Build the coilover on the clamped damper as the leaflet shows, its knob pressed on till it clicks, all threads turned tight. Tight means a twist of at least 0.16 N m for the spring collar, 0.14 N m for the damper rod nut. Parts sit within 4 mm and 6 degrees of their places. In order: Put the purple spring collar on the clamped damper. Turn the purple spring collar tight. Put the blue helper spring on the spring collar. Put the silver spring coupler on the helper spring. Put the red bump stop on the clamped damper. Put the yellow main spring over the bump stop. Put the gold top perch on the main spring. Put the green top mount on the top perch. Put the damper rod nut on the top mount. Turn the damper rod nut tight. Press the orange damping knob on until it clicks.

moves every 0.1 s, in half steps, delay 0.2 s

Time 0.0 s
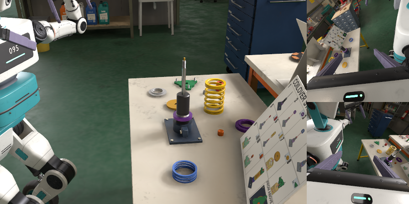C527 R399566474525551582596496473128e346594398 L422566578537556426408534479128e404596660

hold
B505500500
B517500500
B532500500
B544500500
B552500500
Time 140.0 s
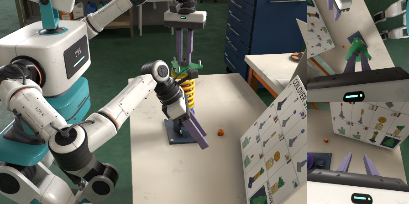C527 R537637452554584498496501400047e451603400 L526596510500600500407500538018e487545572

L498500500500504500500
hold
L498500500500504500500
L498500500500514500500
L498500500500526500500
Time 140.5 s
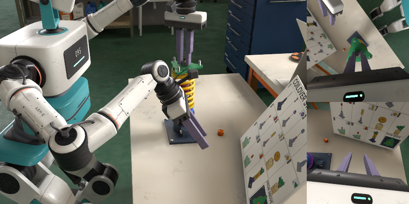C527 R537637452554584498496501400047e451603400 L526596510500600500413500550018e487546572

L498500500500532500500
L498500500500534500500
L498500500500536500500
L498500500500538500500
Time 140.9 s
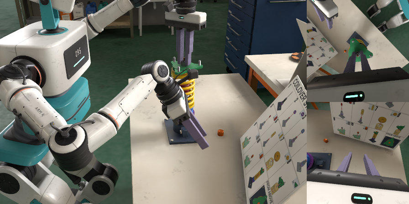C527 R537637452554584498496501400047e451603400 L526596510500600500422500562018e488547573

L498500500500526500500
hold
hold
L498500500500504500517
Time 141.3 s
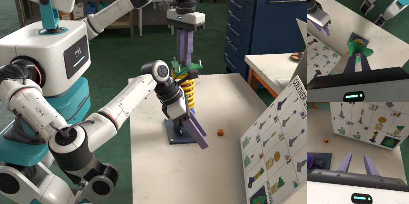C527 R537637452554584498496501400047e451603400 L526596510500600500437500578018e488548573

hold
hold
hold
hold
hold
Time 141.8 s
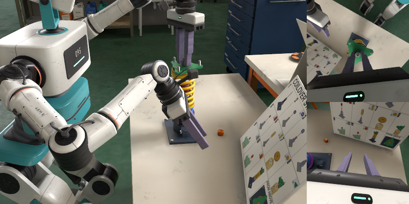C527 R537637452554584498496500400047e451603400 L526596510500600500439500579034e488548573

hold
hold
R507492513500496500500 L500490500
R513486530500490498500 L502478502500498502500
R526488555500478496500 L505466507498494502500
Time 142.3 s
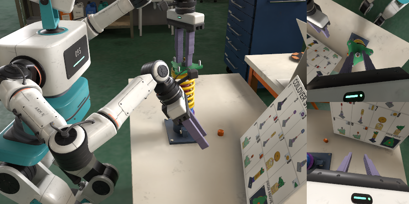C527 R537636452554584498496500400047e451603400 L526596510500600500439500579035e488548573

R539496581500464496500 L509460511496486500500
R547512600502450496500 L518466520490472499500
R551528613503442494500 L525476531484458500500
R553542615503440492500 L528488533480448502500e497498560
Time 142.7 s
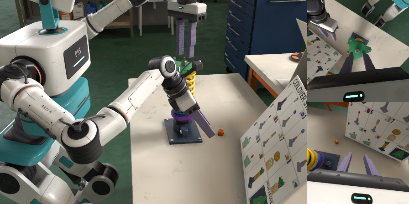C527 R544635467555583511518501402047e457602406 L527588512500600497432502574035e487546572

R550552608503440492500 L527496531476442501500e494498570
R546558594503450494500 L525500529476440501500
R541556581503462494500 L523500527476440501500
R530544556502478496500 L523502525478440501500
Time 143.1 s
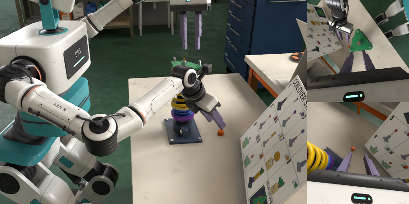C527 R555645491547581536559501419047e465607418 L533586519504598481409511539035e486545584

R517532530500490498500 L523504525478440501500
R509518513500496498500 L525506525476440501500
L525510527476440501500
L527514527476440501500
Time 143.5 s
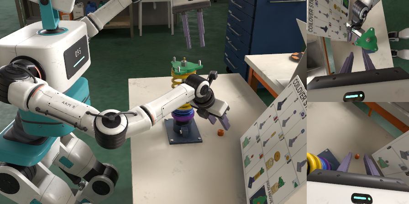C527 R561653502543579543571500429047e470610430 L539586525515594468401513491035e484547600

L529518526476440501500e476504548
L534526522478442501500
L532532516480450502500
L527532509486464500500
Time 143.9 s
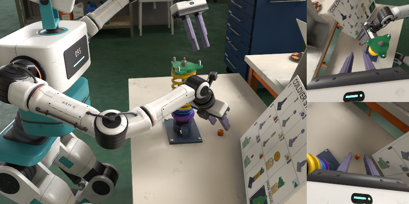C527 R561654502543579543571500429047e470610430 L545590531531587462416506446035e479549612

L518526504492478501500
L508514501
L502504500500498500500
hold
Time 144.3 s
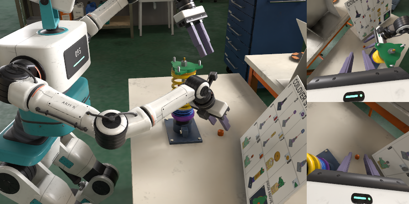C527 R561654502543579543571500429047e470610430 L550596532539584462432499427035e477551616

hold
hold
R504508504
R507518509
R509530511
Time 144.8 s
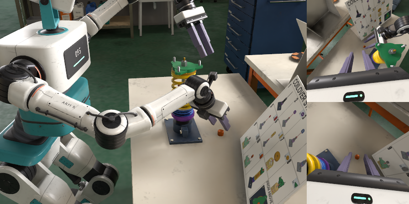C527 R561654502543579543571500429047e470610430 L550596532540584463432500427035e477551616

R509536511
R505530507
R502518500
R500508500
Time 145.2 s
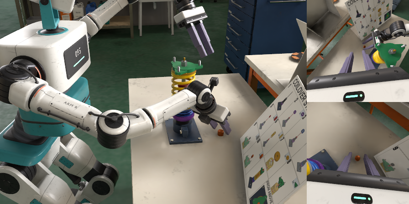C527 R563660504543579543571500429047e471612434 L550596532540584463432500427035e477551616

hold
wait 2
R500498500500500500465
hold
hold
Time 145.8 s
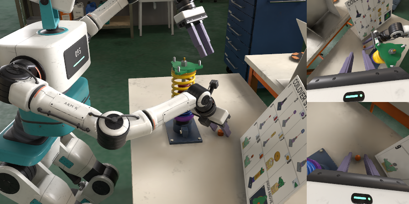C527 R563662504543579543571500429047e470614434 L550596532540584463432500427035e477551616

hold
hold
hold
hold
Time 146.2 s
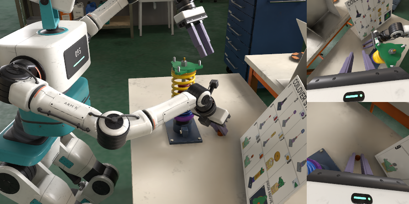C527 R563662504543579543571500429021e471613434 L550596532540584463432500427035e477551616

R500492498
R497476494
R491448487500502500500
R486424478
R479402471500504500500
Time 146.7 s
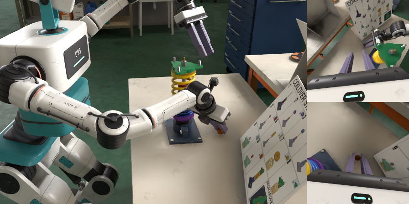C527 R562658503543579543570500429020e471612433 L550596532540584463432500427035e477551616

R474386465500508500500
R468382466500508502500
R463382470500508502500
R458382477500510502500
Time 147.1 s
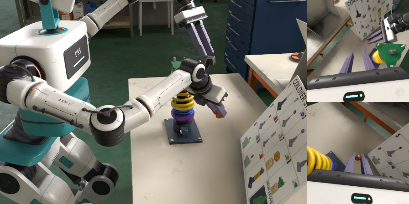C527 R557635496546579541567500426020e470604425 L550596532540584462432500427035e477551616

R453384485500510502500
R446388494500510502500
R439392505500510502500
R429402522500508500500
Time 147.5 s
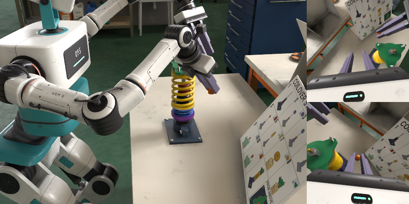C527 R547609492549579537561500421020e468592419 L550596532540584462432500427035e477551616

R423416539500508500500
R424438552500506502500
R429460560500504502500
R450478551
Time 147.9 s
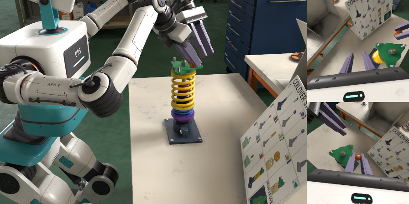C527 R531589498552579534555500417020e468579419 L550596532540584463432500427035e477551616

R470490535
R486498517
R495500506
hold
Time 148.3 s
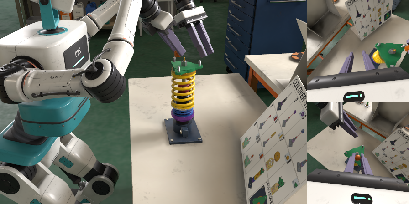C527 R521584507552579533554500416020e470573424 L550596532540584463432500427035e477551616

hold
R506502503
R513504508
R522506515
R528508517
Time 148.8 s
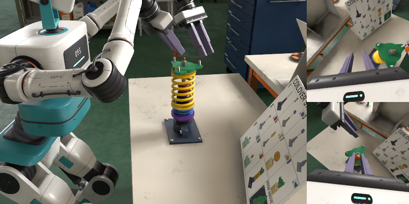C527 R522584508551579533554500416020e470573425 L550596532540584463432500427035e477551616

R525510513
R517512508
R507514505 L500500500
R502516502
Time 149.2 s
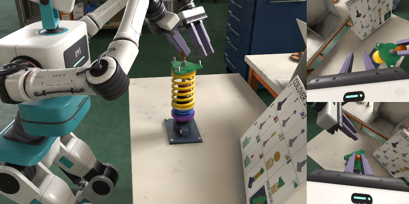C527 R527586511551579533554500416020e471573429 L550596532540584463432500427035e477551616

R500516500
R500516500
R500516500
R500520500
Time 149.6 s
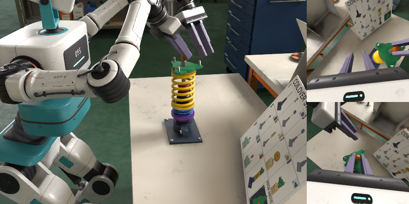C527 R528590511551579533554500416020e472575428 L550596532540584463432500427035e477551616

R500524500
R500526500
R500526500
hold
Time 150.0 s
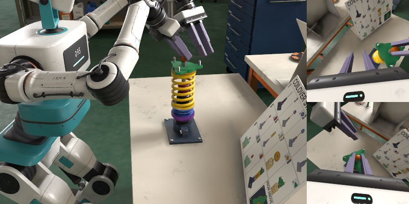C527 R528590511553578534554500416020e471576427 L550596532540584463432500427035e477551616

hold
R500518500
R500510500
R500502500
R500496500
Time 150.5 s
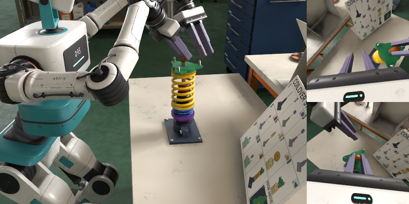C527 R528590511553578534554500416020e471576427 L550596533540584463432500427035e477551616

R500494500
hold
hold
R500500500500500500500 L500500500
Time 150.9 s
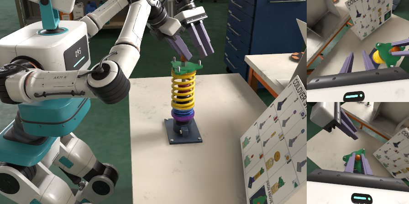C527 R528590511551579533554500416020e472575428 L550597532540584463432500427035e477551616

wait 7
R500500500500500500527
hold
hold
hold
hold
hold
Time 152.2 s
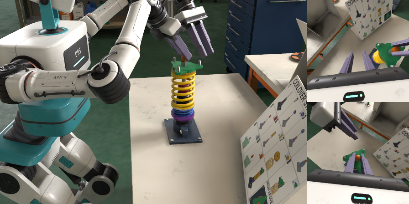C527 R528590511551579533554500416022e472575428 L550596532540584463432500427035e477551616

R498498500
R493488495
R483476488
R469468472
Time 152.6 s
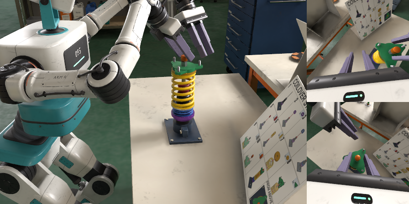C527 R528590511551579533554500416047e472575428 L550596532540584463432500427035e477551616

R457468457
R451474440
R446482427
R446486423
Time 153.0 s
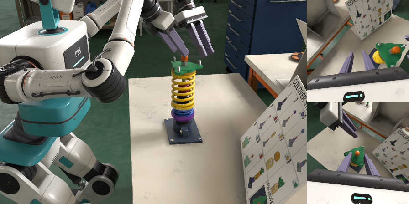C527 R521583505552579533554500416047e469573423 L550596533540584462432500427035e477551616

R450490428
R460494443
R476496465
R490498485
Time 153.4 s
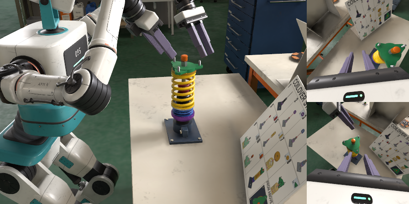C527 R510580489552579533554500416047e461574410 L550596532540584462432500427035e477551616

hold
hold
hold
hold
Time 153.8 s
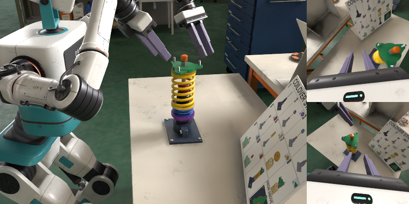C527 R506579484551579533554500416047e458574406 L550596532540584462432500427035e477551616

hold
hold
hold
hold
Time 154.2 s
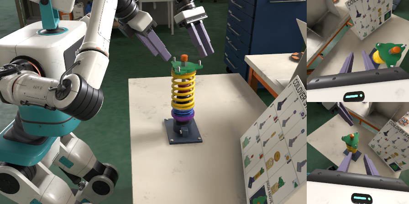C527 R506579484551579533554500416047e458574406 L550596532540584463432500427035e477551616

hold
hold
hold
hold
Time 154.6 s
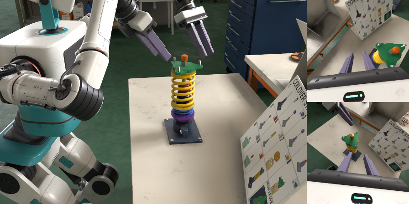C527 R506579484551579533554500416047e458574406 L550596532540584463432500427035e477551616

done
